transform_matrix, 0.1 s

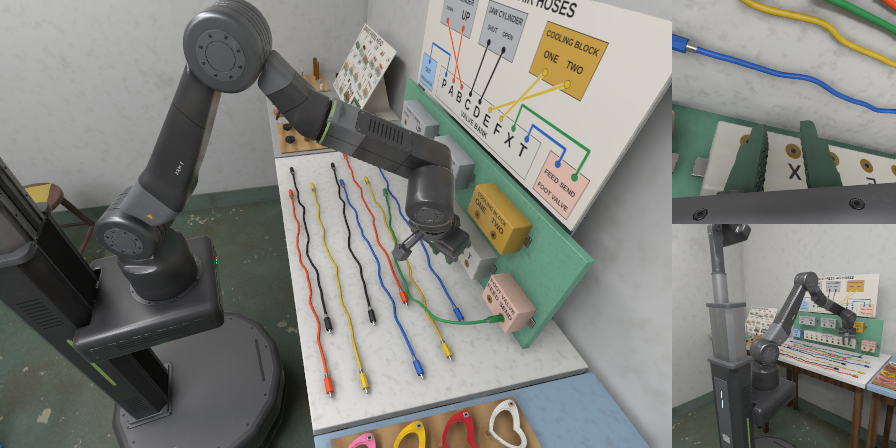R 662 -238 890, 42 13 -90, -33 94 -1, 25. Base. Camera 278 -635 1439, 24 70 -68, 94 -33 0
matrix: -0.845 -0.333 0.419 0.662 -0.305 0.943 0.134 -0.238 -0.440 -0.015 -0.898 0.890; gripper: 0.025
base: 0.000 0.000 0.000

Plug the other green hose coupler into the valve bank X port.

matrix: -0.791 -0.468 0.394 0.664 -0.426 0.883 0.195 -0.184 -0.439 -0.013 -0.898 0.889
